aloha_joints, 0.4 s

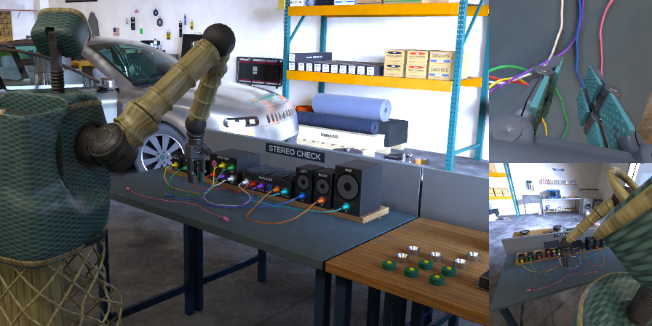R joints 137 20 28 117 -55 -42 -7, 649 -122 98, 0 0 -100, -89 46 0, 30. Torso joints 669. Camera -1292 -1556 711, 83 51 -22, 53 -85 1
[2.383, 0.346, 0.493, 2.039, -0.952, -0.729, -0.124, 0.27, 0.669]

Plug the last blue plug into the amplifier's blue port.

[2.290, 0.233, 0.594, 2.022, -1.015, -0.703, -0.217, 0.27, 0.669]
